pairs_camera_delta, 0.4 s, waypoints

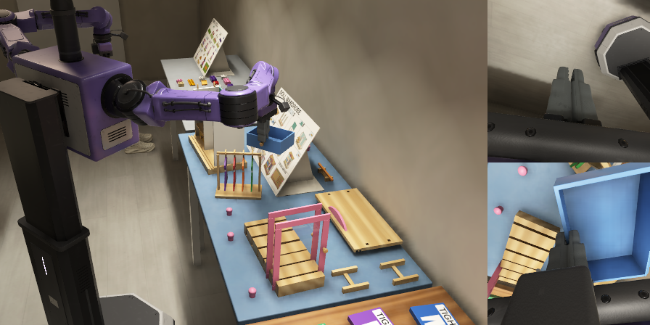R 64 -83 1556, 1 88 48, 56 -40 72, 3. L -552 -369 1916, -1 87 49, 40 45 -80, 4. Base. Camera 962, 1 -87 -49

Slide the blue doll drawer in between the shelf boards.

R: position x=-134 y=-77 z=+65 rotation rx=+0.4 ry=+23.6 rz=+13.7 grip=-3 | L: position x=+0 y=+0 z=+1 rotation rx=+0.0 ry=+0.0 rz=+0.0 grip=+3 | base forward=+0 left=+0 turn_left=+0.0
